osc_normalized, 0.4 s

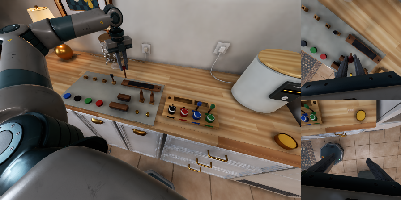R 370 -424 1227, 0 0 -100, 0 -100 0, 128. L 544 471 1116, 0 1 -100, 86 -50 0, 22. Base. Head 30 50. Camera 121 39 1503, 56 32 -77, 50 -87 0

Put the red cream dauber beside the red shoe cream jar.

[0.000, -0.002, -0.001, 0.000, 0.000, 0.000, -1.00, 0.053, -0.596, 0.035, 0.000, 0.000, 0.000, 1.00, 0.000, 0.000, 0.000, 0.000, 0.000]
